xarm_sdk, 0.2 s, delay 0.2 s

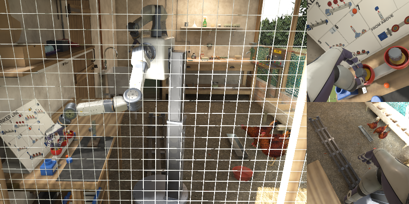R 300 -251 1350, 38 -8 -92, -61 -77 -18, 96, tips 15 -12 123, 21 106 124, 4 106 125, -13 107 122, -28 104 102. L 401 665 950, 0 0 -100, -94 -35 0, 20, tips 15 -29 124, 23 -64 125, 6 -63 126, -11 -43 56, -22 -42 51. Base. Camera -456 1618 1571, 29 -91 -31, -95 -31 1
right.set_servo_cartesian([299.8, -250.6, 1350.0, -168.9, -20.0, -41.9])
right.set_gripper_position(850)
right.move_thumb(15.0, -12.1, 123.1)
right.move_index(21.1, 105.6, 124.2)
right.move_middle(4.0, 106.3, 125.3)
right.move_ring(-12.5, 106.7, 121.6)
right.move_little(-28.1, 104.4, 102.2)
left.set_servo_cartesian([401.3, 665.1, 949.6, -180.0, 0.2, -69.6])
left.set_gripper_position(176)
left.move_thumb(14.6, -28.8, 124.0)
left.move_index(23.5, -64.0, 125.1)
left.move_middle(6.2, -63.3, 125.7)
left.move_ring(-10.5, -42.6, 56.0)
left.move_little(-22.0, -42.1, 51.2)
base.move(0.0, 0.0, 0.0)

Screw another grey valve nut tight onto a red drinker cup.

right.set_servo_cartesian([300.2, -251.2, 1349.7, -168.9, -20.0, -41.9])
left.set_servo_cartesian([401.7, 664.1, 949.3, -180.1, -0.2, -61.2])
left.set_gripper_position(277)
left.move_thumb(14.4, -22.0, 124.3)
left.move_index(23.8, -70.9, 125.3)
left.move_middle(6.2, -70.3, 125.8)
left.move_ring(-10.6, -42.3, 56.9)
left.move_little(-21.3, -41.2, 52.0)
base.move(0.0, 0.1, 0.0)
